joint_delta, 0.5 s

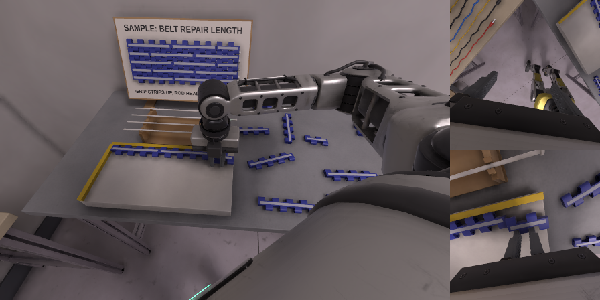R joints 62 49 -78 116 70 -89 101, 375 -181 56, 0 0 -100, -59 -81 0, 17. L joints -4 112 42 123 -50 105 -132, 270 300 371, 0 0 -100, 0 -100 0, 110. Torso joints 466. Base. Head -32 51. Camera 105 -40 483, 54 -33 -78, -53 -85 0

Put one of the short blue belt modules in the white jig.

R496496497483495506487483 B500500500 E501500
